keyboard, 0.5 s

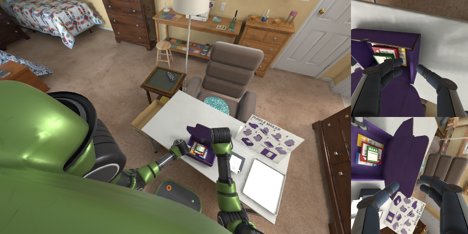R 239 746 335, 14 74 65, -3 -66 75, 43, tips 0 -31 146, 12 30 146, -12 29 147. L 82 971 347, 45 87 21, -80 28 54, 28, tips 0 23 146, 12 -22 147, -12 -22 146. Base. Camera 1784, 0 84 54, 100 0 0

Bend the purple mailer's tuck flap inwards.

R> d17 r2 w38 k1 e14 j5 L> f19
